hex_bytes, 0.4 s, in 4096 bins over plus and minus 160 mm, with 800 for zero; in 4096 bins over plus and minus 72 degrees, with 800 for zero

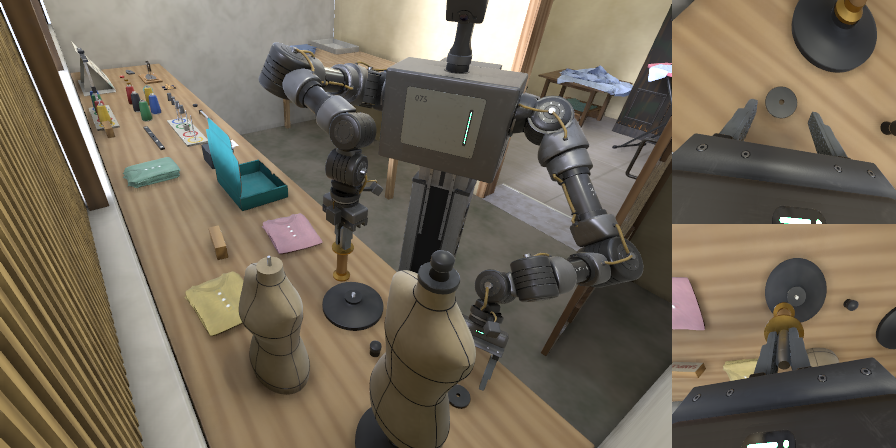R 32 586 742, 0 100 1, 65 1 -76, 16. L 302 752 486, -30 81 -50, -86 0 52, 72. Camera 1582, 1 58 81, 100 -2 0

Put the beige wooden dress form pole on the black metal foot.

8A994D7FD80980377AFFF800800800800800800587
